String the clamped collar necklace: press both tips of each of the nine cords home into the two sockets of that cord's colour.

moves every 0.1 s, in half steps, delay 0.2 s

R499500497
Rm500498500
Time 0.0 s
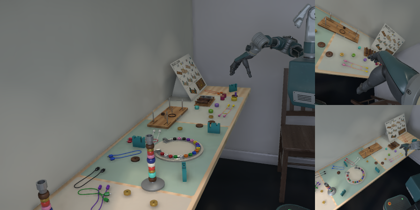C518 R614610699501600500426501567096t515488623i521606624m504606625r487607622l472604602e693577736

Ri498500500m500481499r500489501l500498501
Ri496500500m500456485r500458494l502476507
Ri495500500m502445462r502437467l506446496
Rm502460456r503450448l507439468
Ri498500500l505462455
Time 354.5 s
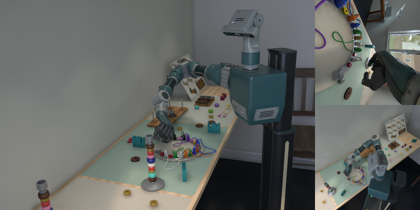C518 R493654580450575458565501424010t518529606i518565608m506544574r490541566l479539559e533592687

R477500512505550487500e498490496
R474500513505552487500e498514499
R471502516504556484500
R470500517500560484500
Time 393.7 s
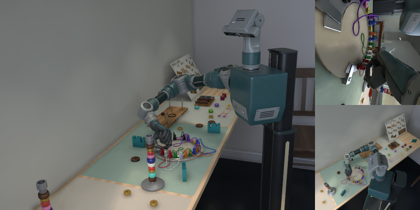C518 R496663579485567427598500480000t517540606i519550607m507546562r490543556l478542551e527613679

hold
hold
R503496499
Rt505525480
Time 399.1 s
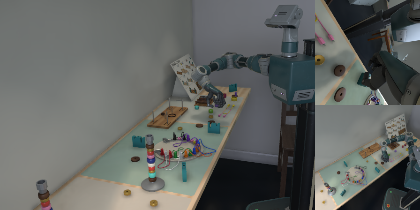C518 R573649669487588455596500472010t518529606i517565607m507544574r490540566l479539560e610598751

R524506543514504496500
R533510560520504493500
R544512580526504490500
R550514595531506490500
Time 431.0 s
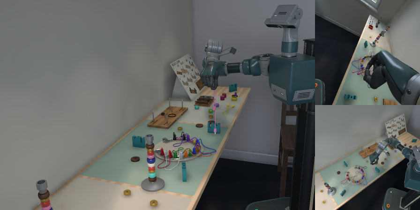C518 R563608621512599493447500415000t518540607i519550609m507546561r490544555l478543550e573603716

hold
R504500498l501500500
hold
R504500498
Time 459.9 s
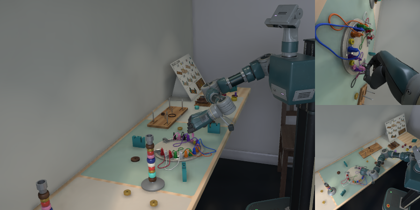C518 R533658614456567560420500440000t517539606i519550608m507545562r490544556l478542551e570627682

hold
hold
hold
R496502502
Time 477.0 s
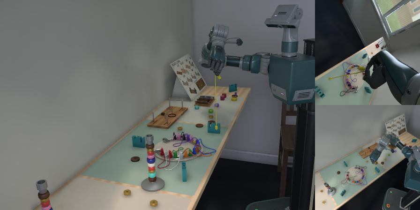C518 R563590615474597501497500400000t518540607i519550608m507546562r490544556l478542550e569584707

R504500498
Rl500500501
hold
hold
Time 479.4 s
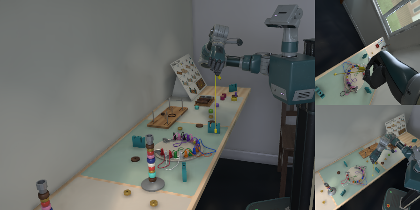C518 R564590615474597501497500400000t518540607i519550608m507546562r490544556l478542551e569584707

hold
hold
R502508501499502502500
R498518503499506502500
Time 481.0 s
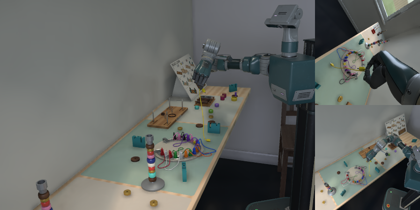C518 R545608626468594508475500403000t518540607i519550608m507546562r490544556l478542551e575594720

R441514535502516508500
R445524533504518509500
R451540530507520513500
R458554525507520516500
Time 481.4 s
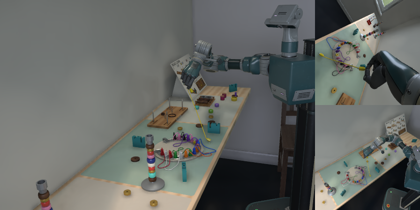C518 R531609634464593513466500406000t518540607i519550608m507546562r490544556l478542551e577595723

R470574517510522519500t502514491i503486489
R481586510512524520500t502513492i503487490
R494592499512524519500t502514491
R507588488512522519500t502517489i503484487e493538480
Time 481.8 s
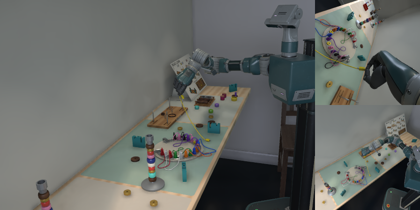C518 R521620640458588523452500412000t518540607i519550608m507546562r490544556l478542551e579600724

R524580474512518519500t502514491i503486489
R539568464513512517500t502513492i503487490
R553556452513508514500
R559546441511506513500t502515490i503485488
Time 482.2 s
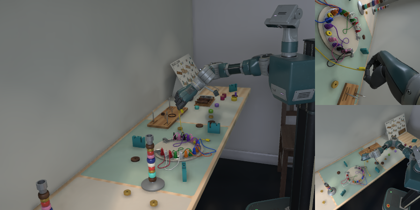C518 R522638639451579537439500421000t518540606i520550608m507546562r490544556l478542551e577608720

R560540435507502511500t503518488i504483486
R554536434507500508500t503520486i505481484
R540532433506500506500e480526426
R522528432506500506500t502516490i503485488m500500499r500500499l500500499e481520427
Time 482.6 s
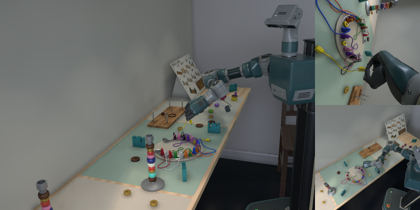C518 R532648629446571545436500423000t518540606i519550608m507546562r490544556l478542551e573617708

R506524441t502513493i503488491e488516436
R498520451502500501500e493512452
R490514465t502513492m500500501
R490510474l501500501
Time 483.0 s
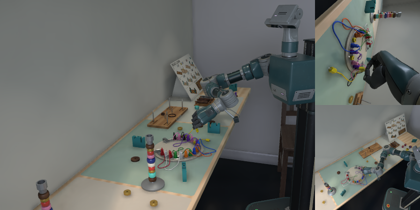C518 R538654616443567547436500423000t518540607i519550608m507546562r490544555l478542550e570622693

R493506484
R498502492
hold
hold
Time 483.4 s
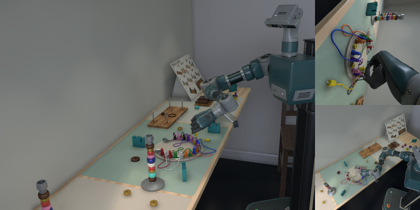C518 R536657610443567547436500423000t518540607i519550608m507546562r490544555l478542550e569623688

hold
hold
hold
hold
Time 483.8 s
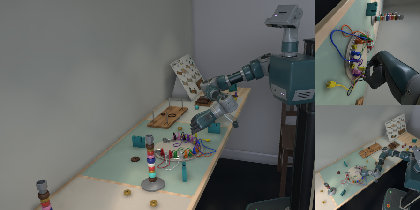C518 R535657610443567547436500423000t518540607i519550608m507546562r490544555l478542551e569623688

R500498500
hold
hold
hold
hold
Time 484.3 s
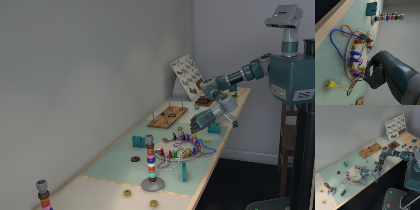C518 R535657610443567547436500423000t518540607i519550608m507546562r490544555l478542551e569623688

R502508497
R501516494
R501516494
R502510497
R501506498
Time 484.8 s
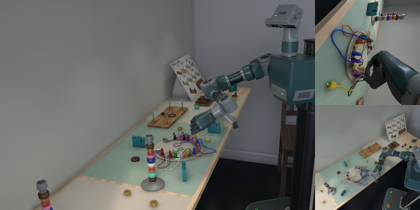C518 R535658610443567547436500423000t518540607i519550608m507546562r490544555l478542551e569624687

R501506498
R501506498
R501506498
R500504500
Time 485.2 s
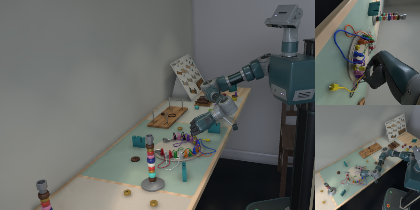C518 R535660609443567547436500423000t518540607i519550608m507546562r490544555l478542551e570625687

R500504500
R503506502
R506510506
R504512505t502516490i503485488
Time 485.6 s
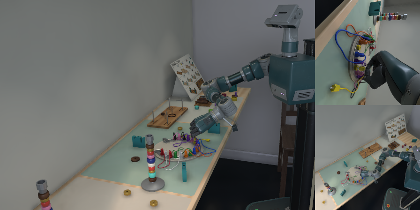C518 R534661609443567547436500423000t518540607i519550608m507546562r490544555l478542551e570625688

R503508502t502513492i503487490
R503504499
R503504499502500501500t502515490i503485488
Ri503486489
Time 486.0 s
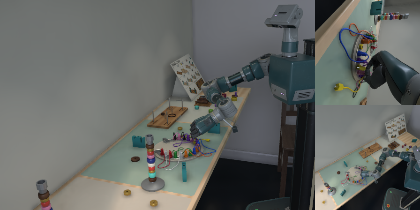C518 R535663610443567547436500423000t518540607i520550608m507546563r490544555l478542551e570626688

Rt502513492i503488490
hold
hold
Ri503487491
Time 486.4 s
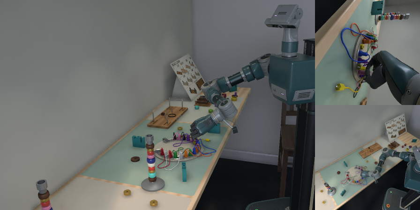C518 R535664610443567548436500423000t518540606i519550608m507546563r490544555l478542551e571627688

hold
R501496498t501511493i502489492
R501488498t501509495i502491494
R502480497t501507496i502492495
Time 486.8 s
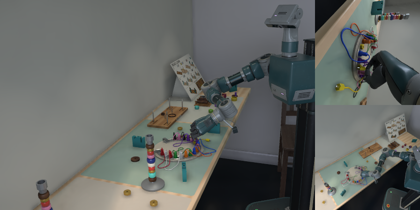C518 R535664610443567548436500423000t518540606i519550608m507546563r490544555l478542551e571627688

R502478497t500506497i501493496
R499480497t500505497i501494496
R499486497i501495496m500499501r500499501
R499492497t500506497l500499501
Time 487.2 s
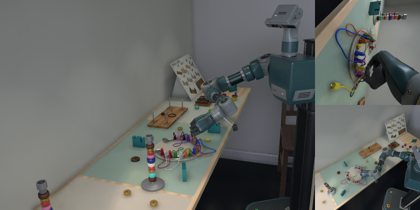C518 R535660610443567548436500423000t518538608i520550609m507546563r490544555l478542551e570626688

R501496498t500505497m500499502r500499502l500499502
Ri501495497m500499502r500499502
Rm499500503r500499502l501500502
Rr500499502
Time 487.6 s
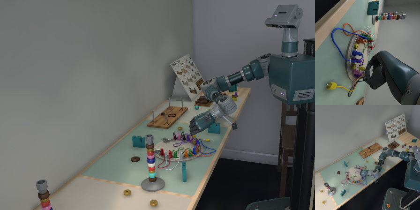C518 R534659610443567548436500423000t517538607i519550608m507544564r490542557l478541552e570625688

Ri501496497m500500502l501500502
Rr500500501
Rr500500501
R505502496m500500501
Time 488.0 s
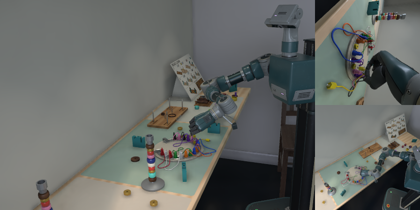C518 R534659610443567548436500423000t517538607i519551608m506544567r490541560l479541554e570625688

R510506494l500499500
R507508495
R504506498
R501506498e497496501
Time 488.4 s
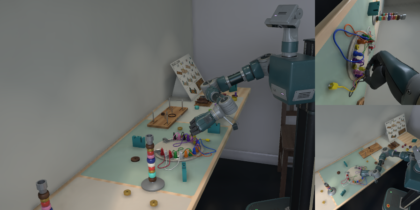C518 R535660609443567548436500423000t517538607i519551608m507544568r490541560l479540555e570625687

R501506498
R500504500
R500504500
hold
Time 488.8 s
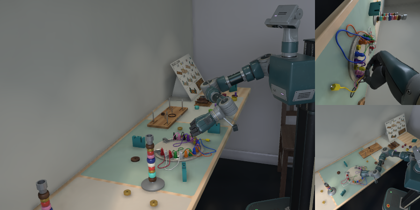C518 R535661609443567548436500423000t517538607i519551608m507544568r490541560l478540555e569625687

hold
Ri501495497
Ri501494497m500500499r500500499
R503500499t501506497l500501499
R501496498t501507497i501493496m500500497r500501498l501501498
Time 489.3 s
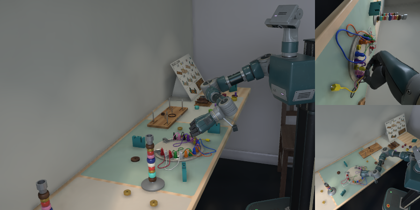C518 R535661609443567547436500423000t517538607i519551608m507544568r490541560l478540555e570625687

R501492498r500501498
Ri501494496m500501498r500501498l500501498
Rt500505498i501495497l500500499
R501500498m500500501r500500501l500500501
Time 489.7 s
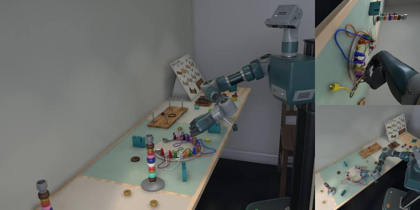C518 R535661609443567548436500423000t517538607i519551608m507544565r490542558l479541553e569625687

R501502498m500499502
R501504498m500499503r500499502l500499502
R503504499
R503504499
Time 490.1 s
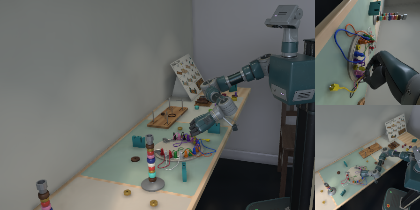C518 R534661609443567548436500423000t517538607i519551608m507544566r490542559l478541553e569625687

hold
Rr500500501
hold
Rt501507496i502493495
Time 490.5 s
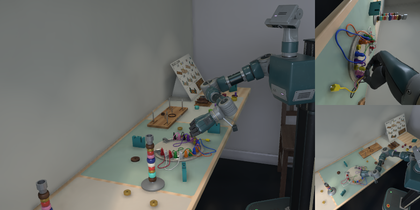C518 R535661609443567547436500423000t517538607i519551608m507544567r490541560l478540554e570625687

R503506502t502514492i503487491
R502512504t504522485i505481484m500500499r499500499
R502514504t504527479i506476478m500501498r499501498l500501498
R503516502m500500497r500501497l501501498
Ri506477479m500501497
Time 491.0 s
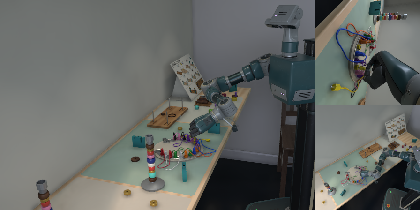C518 R534662610442567547436499423000t517539607i519550608m507544567r490541560l478540554e570625688

R504514500t505525480r500501498l500501498
hold
Rr500501498
Rm500500499
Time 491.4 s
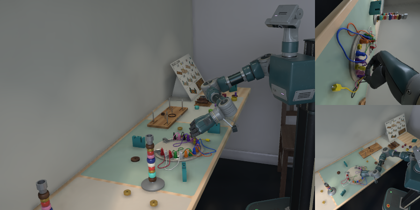C518 R534662610442567547436499423000t517541606i519550607m507545564r490543557l478542551e570626688

R507514499
R509514500
R509522500
R505528503
R504530505
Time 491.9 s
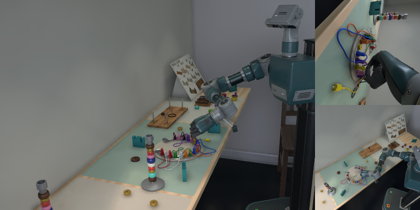C518 R535662610442567547436499423000t517541606i519550607m507545563r490543556l478542551e570626688

R504528505
Rt505524481i506477480
hold
R504518500
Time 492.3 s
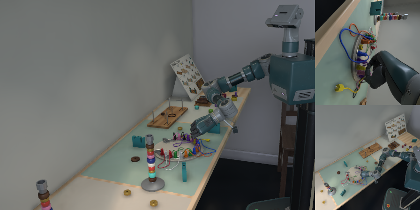C518 R535663610442567547436498423000t517541606i519550607m507545563r490543556l478542551e571627688

R505508498
R504498498
R501492498
R501492498
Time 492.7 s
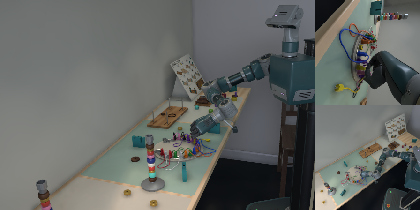C518 R535663610443567547436499423000t517541606i519550607m507545563r490543556l478542551e570627688

Rt504523482i505478481
Rt504524481i506478480
R501494498t505525480i506477479
hold
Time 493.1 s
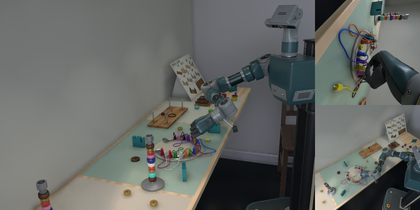C518 R535663610443567548436500423000t518540607i519550608m507545563r490543556l478542551e570627688

R503498499t503517487i504485486m500500502r500499502l500499501
Rt501503496i500501496m499499507r500499504l501498505
R503500499t500491500i498513500r500497507l500499506
Rt500488501i498515501m500499509r500498507l501498507
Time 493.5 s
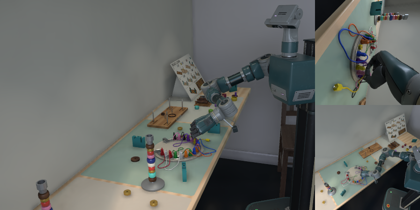C518 R535663610443567548436500423000t517540606i519550608m507545564r490542557l478541551e570626688

R504492498t500488502i498513502r500499505
R503482499t500495500i500504500
R504476500496500495500r500500502l500500501e495484509
R505474503490498490500
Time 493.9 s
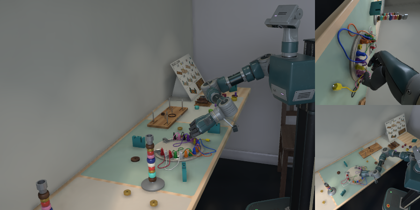C518 R535661610443567548436500423011t518529607i517566608m507543574r490540565l479539559e570626688

R509474508485496482500i500499500
R513476514480494475500
R516486521473492466500
R520496525466492458500
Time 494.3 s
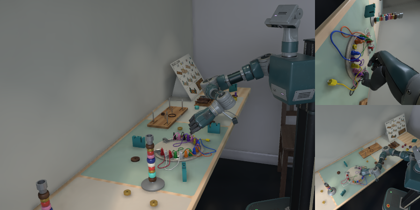C518 R536657611448575541438500422010t518529606i518565608m507543574r490540566l479539560e570623691

R524504530465492453500
R526506531465490453500
R526508531466490451500
R524510530466490451500
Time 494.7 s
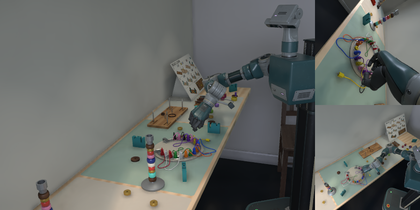C518 R541657616473594519442500418010t518529606i518564608m507543574r490540566l479539560e574623706

R522514526468492452500
R519520522472492456500
R515524518478494467500
R514524512483496474500e520506521
